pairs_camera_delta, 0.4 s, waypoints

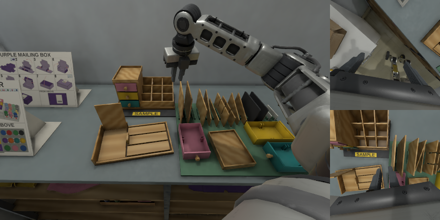R 48 -129 540, -7 56 83, 97 -17 19, 19. L -473 101 171, 0 75 66, 87 -33 37, 110. Base. Head -30 41. Camera 1347, 0 -75 -66

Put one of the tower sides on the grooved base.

R: position x=+31 y=+26 z=+58 rotation rx=-0.3 ry=+11.3 rz=+9.8 | L: position x=+0 y=+0 z=+0 | base forward=+0 left=+0 turn_left=+0.0
